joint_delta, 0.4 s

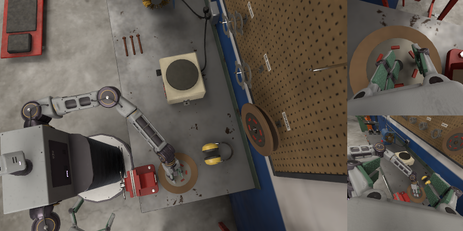R joints 64 79 0 129 -55 73 15, 348 -208 568, 53 75 -40, 79 -61 -9, 112. L joints 92 7 -111 69 -62 37 -10, 639 -184 35, 11 -59 -80, -87 -45 21, 44. Torso joints 354. Camera 637 -125 1424, 4 21 -98, 98 -20 0

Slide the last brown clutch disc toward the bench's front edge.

R510498489500497500502500 L496575504546500507463499
